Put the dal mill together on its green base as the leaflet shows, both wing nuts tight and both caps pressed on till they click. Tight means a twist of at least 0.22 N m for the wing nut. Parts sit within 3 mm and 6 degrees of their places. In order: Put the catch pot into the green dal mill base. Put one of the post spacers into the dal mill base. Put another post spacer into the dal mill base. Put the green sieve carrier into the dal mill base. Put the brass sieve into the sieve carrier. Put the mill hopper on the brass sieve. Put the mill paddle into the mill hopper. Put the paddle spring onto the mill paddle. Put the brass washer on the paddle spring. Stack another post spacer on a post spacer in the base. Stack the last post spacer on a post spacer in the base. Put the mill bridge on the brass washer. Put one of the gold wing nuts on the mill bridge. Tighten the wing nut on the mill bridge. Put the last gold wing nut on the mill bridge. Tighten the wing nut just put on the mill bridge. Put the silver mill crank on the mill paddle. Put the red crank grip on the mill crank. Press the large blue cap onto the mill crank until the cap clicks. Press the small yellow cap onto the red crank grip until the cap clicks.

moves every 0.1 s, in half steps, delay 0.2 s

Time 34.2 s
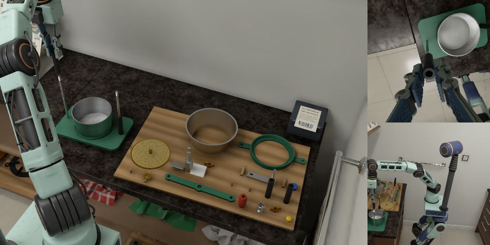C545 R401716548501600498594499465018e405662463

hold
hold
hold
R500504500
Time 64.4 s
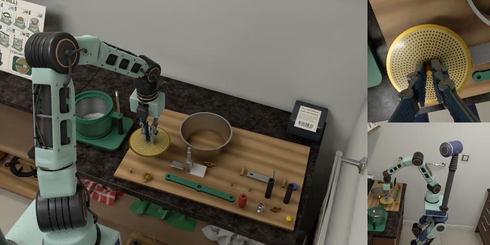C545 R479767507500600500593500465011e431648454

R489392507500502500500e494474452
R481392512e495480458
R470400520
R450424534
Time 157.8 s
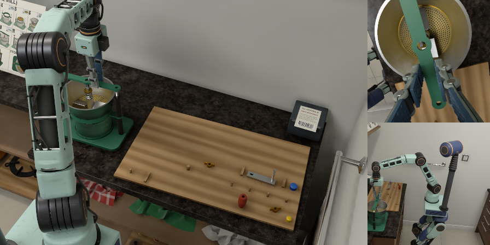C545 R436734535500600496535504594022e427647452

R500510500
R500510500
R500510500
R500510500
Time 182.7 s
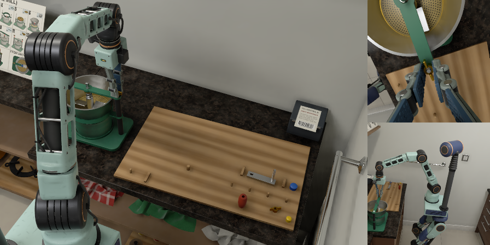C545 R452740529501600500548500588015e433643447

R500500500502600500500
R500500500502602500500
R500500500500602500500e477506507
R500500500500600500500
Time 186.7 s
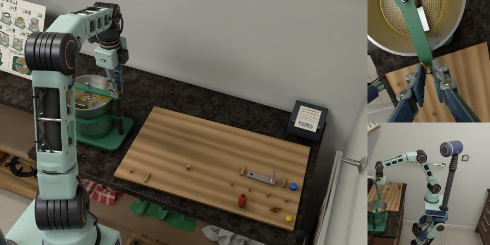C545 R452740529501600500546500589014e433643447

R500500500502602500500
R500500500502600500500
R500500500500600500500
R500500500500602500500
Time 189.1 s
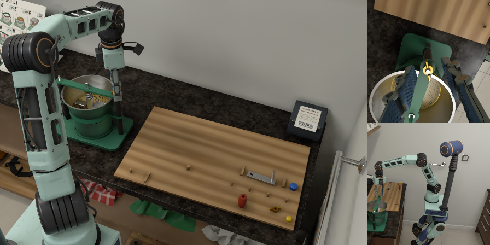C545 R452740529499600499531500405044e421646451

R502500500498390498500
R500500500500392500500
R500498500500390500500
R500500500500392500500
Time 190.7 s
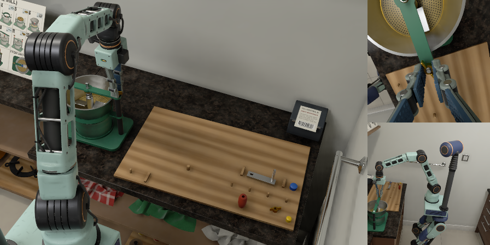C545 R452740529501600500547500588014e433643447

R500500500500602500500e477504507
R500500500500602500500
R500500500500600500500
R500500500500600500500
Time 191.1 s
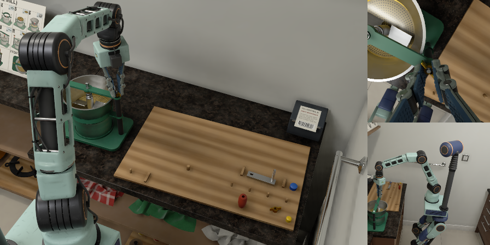C545 R452740529501600499595500531014e429644448

R500500500500602500500
R500500498502600500500
R500500498502600500500e476506505
R500500498500602500500
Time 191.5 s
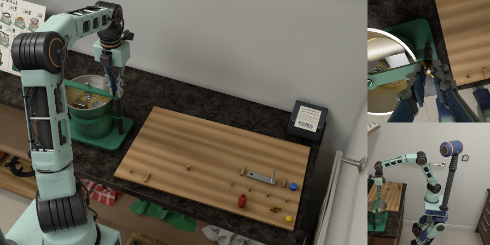C545 R452740529500600499590500456014e426645450

R500500498500602500500
R500500498500602500500
R500500498500602500500
R500500498500594500500
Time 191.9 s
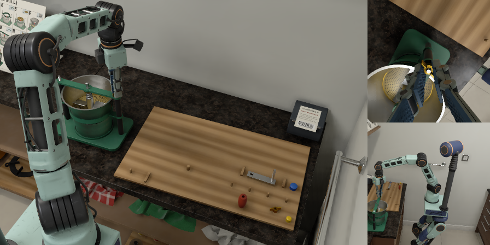C545 R452740529499600499534500406014e421646451

R500500498500558500500
hold
hold
hold
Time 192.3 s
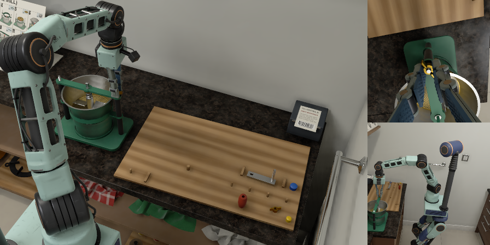C545 R452740529499600500471499404014e417648452

R500500498500492500530
R500500498500478500500
R500500500500442500500e508496497
R500500502500408500500
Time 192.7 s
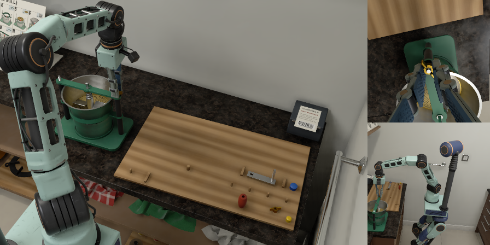C545 R452740529499600500472499404016e417648452

R500500500500392500500
R502500500500390500500
R500500500500388500500
R500500502500388498500
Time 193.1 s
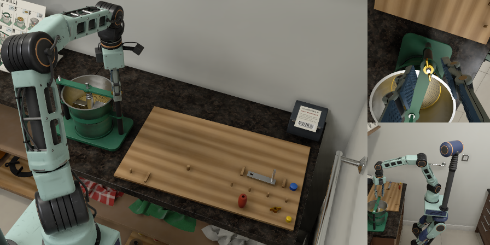C545 R452740529499600499531500405044e421646451

R500498500500390498500
R500498500498392500500e514496496
R500500500498392500500
R500502500498390500500
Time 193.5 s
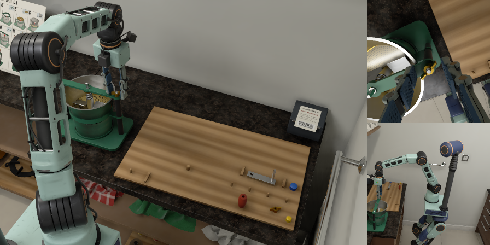C545 R452740529500600499592499461044e426645449

R502500500500390500500
R500500500500390500500
R498500500500390500500
R500500500500394500460
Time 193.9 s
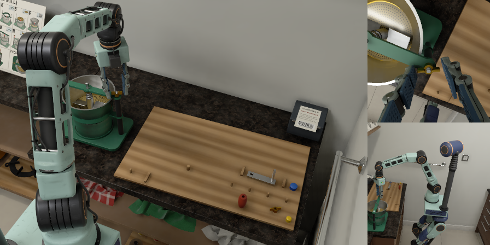C545 R452740529501600499591500542044e430644448

R500500500500420500460
R500500500500454500460
R500500500500484500467
R500500500500510500500e490502501
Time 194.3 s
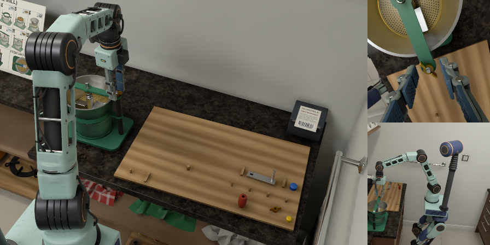C545 R452740529501600500539499592033e434643447

R500500500500550500500
R500500500500584500500
R500500500500600500500
R500500500500602500500
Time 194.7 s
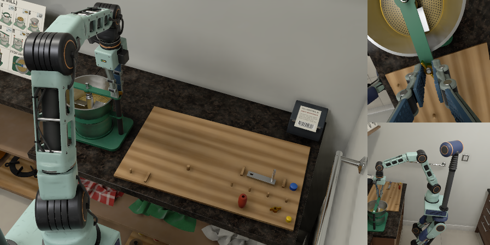C545 R452740529501600500547500588014e433643447

R500500500500602500500
R500500500500602500500
R500500500500600500500
R500500500502602500500e476504505
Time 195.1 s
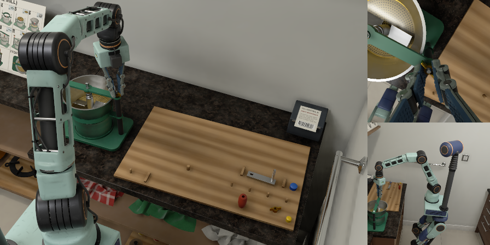C545 R452740529501600499595500532014e430644448

R500500498502600500500
R500500498500602500500
R500500500500602500500
R500500498500600500500
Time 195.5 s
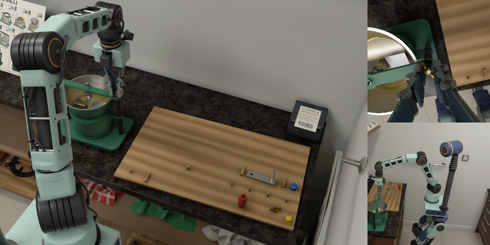C545 R452740529500600499590500457014e425645449

R500500498500602500500
R500500498500602500500e472508505
R500500498502602500500
R500500498500594500500
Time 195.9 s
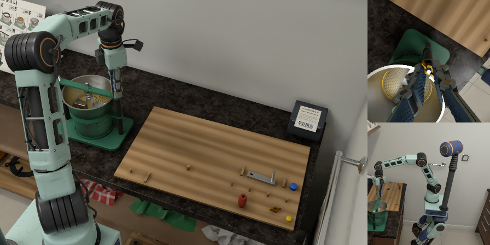C545 R452740529499600499534499406014e422646451

R500500498500558500500
hold
hold
hold
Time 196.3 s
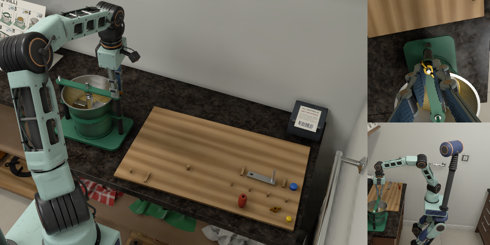C545 R452740529498600500472500404014e417648452

R500500498500492498530
R500500498500478498500
R500500500500442500500
R502500502498408500500
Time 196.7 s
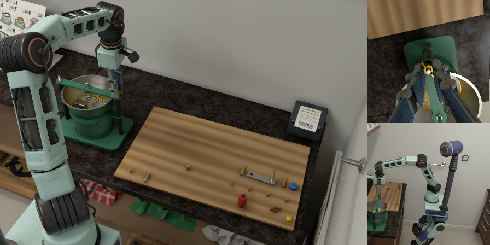C545 R452740529499600500473500404016e417648452

R502498500498394500500
R498500500500390500500
R498500500500388500500e517494494
R500500500500390500500
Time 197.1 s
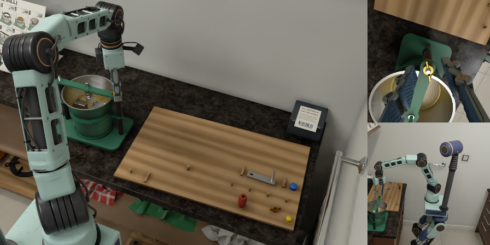C545 R452740529499600499532499405044e421646451

R500500502498390500500
R502498500498390500500
R500500500500390500500
R500500500500390500500
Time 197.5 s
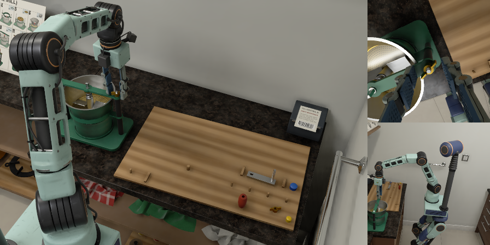C545 R452740529500600499592499460044e426645449

R500500500500390500500
R500500502500392500500e512498497
R500500500498390500500
R500500500498396498460
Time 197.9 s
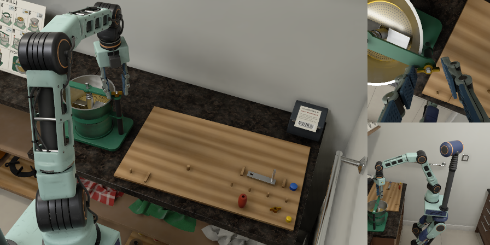C545 R452740529501600500591500542044e431644448

R502500500500422500460
R500500500500452500460
R498500500500482500463
R498500500500510500500
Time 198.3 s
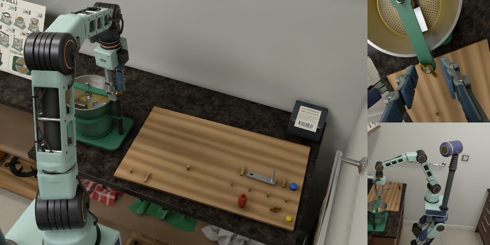C545 R452740529501600500539500592037e433643447

R500500500502550500500
R500500500502584500500
R500500500500600500500
R500500500500602500500
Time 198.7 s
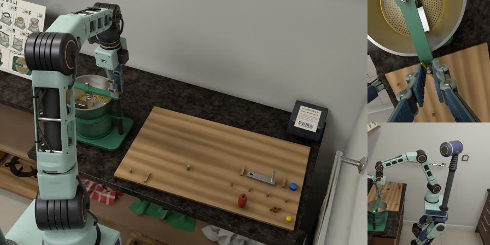C545 R452740529501600500546499589014e433643447

R500500500500602500500e479504507
R500500500502602500500
R500500500502602500500
R500500500502602500500
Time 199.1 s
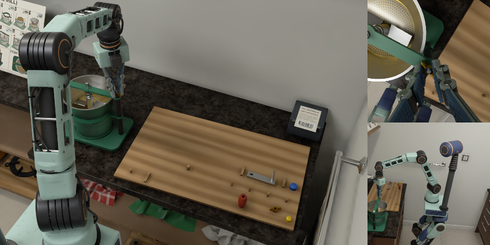C545 R452740529501600499595499532014e429644448

R500500500500602500500
R500500500502602500500
R500500500502600500500e476506505
R500500500502600500500
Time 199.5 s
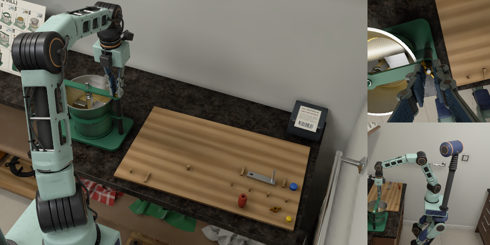C545 R452740529500600499590499456014e426645450

R500500500500602500500
R500500498500594500500
R500500498500558500500
R500500498500520500500
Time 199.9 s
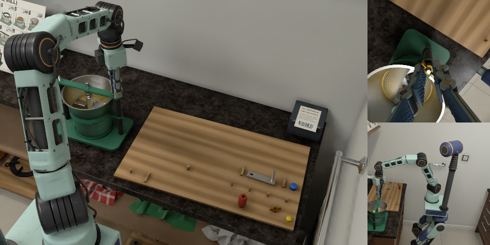C545 R452740529499600499535499406014e421646451

hold
hold
R500500498500524500500
R500500498500546500500
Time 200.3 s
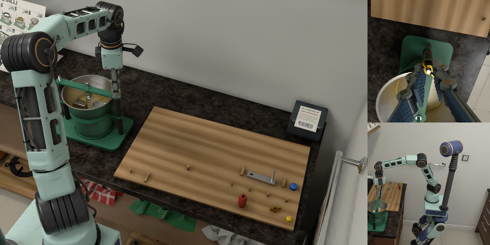C545 R452740529499600499509499400014e420647451

R500500498500554500500e482506504
R500500498502554500500
R500500498502554500500
R500500498500556500500
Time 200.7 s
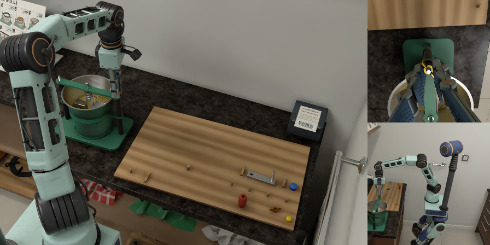C545 R452740529499600499481499402014e418648452

R500500498500556500500
R500500498500556500500
R500500498500554500500
R500500498500556500500
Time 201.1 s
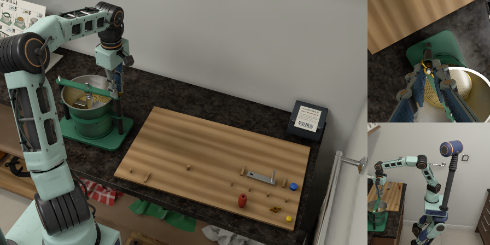C545 R452740529499600501443500418014e415649452

R500500498500556500500e479512509
R500500498500554500500
R500500500500500500500
hold
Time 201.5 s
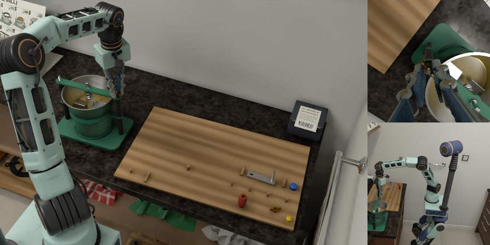C545 R452740529499600501415500448014e411650453

hold
hold
hold
R500500500500500500500
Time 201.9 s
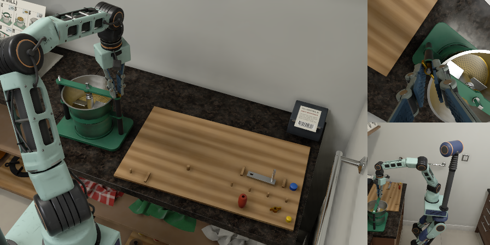C545 R452740529499600501414500448014e411650453

R500500500500514500500
R500500500500526500500
R500500500500520500500
R500500500500510500500
hold
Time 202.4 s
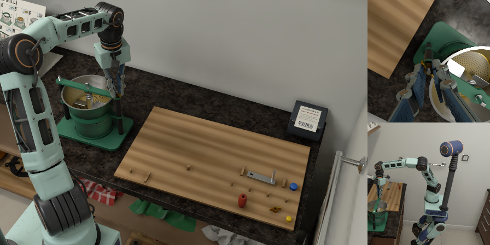C545 R452740529499600501410500456015e410651453

hold
R500500500500504500515
hold
hold
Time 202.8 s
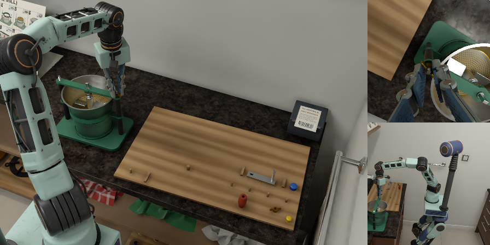C545 R452740529499600501409500459015e410651454

hold
R500488500
R502466498
R515454490500490500500
